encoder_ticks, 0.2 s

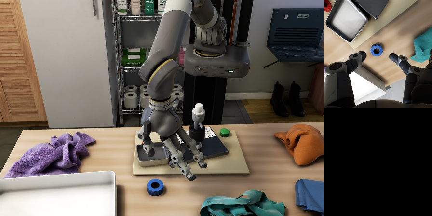R joints 19 48 13 66 -30 79 -89, 739 -139 119, 2 3 -100, 51 86 3, 59, tips 0 -42 176, 30 124 157, 0 40 178, -30 124 158. Torso joints 694. Camera 1445 -56 749, -83 -10 -54, -12 99 1
2267,2593,2191,2795,1702,2942,1038,59,0,-42,176,30,124,157,0,40,178,-30,124,158,694

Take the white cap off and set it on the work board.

2256,2504,2179,2881,1723,2944,1168,59,0,-42,176,30,124,157,0,40,178,-30,125,157,694
